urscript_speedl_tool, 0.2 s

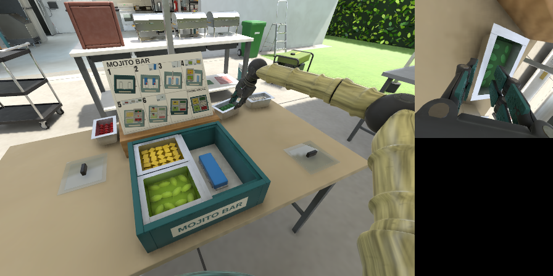R 160 448 866, -28 90 34, -56 -44 70, 33. Base. Head -8 39. Camera 536, 0 63 78, 100 0 0

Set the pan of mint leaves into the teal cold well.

speedl(in_tool([0.002, -0.004, 0.046, 0.00, 0.00, 0.00]), a=5)
rq_move(180)
set_base([0.000, 0.000, 0.00])
set_head([0.00, 0.00])
